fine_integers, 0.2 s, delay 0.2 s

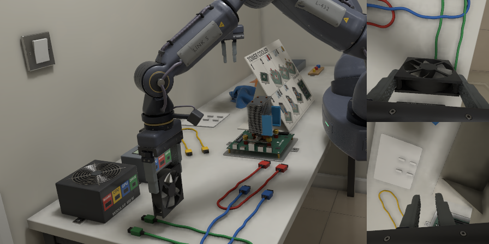R 477 -327 242, 0 0 -100, -99 -14 0, 24. L 560 396 111, 0 0 -100, 29 96 0, 92. Base. Camera 320 1186 500, 22 -93 -31, -98 -20 -10
47733,-32720,24162,-23691,20623,50,2369,56037,39632,11125,-4675,-31060,46,9152,0,0,0

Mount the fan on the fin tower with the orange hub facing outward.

47738,-32712,24161,-23684,20617,59,2369,55476,38964,16203,-5493,-30921,38,8631,-6,8,1
